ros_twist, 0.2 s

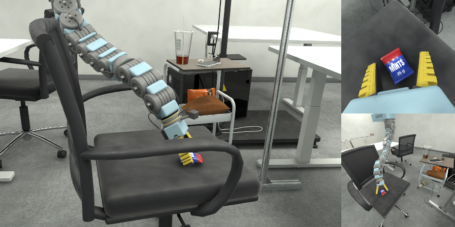R 429 -661 522, 41 -37 -83, -56 -82 10, 89. Base. Camera 19 -1498 1012, 34 88 -34, 94 -35 4

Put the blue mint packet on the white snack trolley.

twist: {linear: {x: 0.000, y: 0.000, z: 0.000}, angular: {x: 0.00, y: 0.00, z: 0.00}}
gripper: {position: 0.089}
cmd_vel: {linear: {x: 0.000, y: 0.000}, angular: {z: 0.00}}
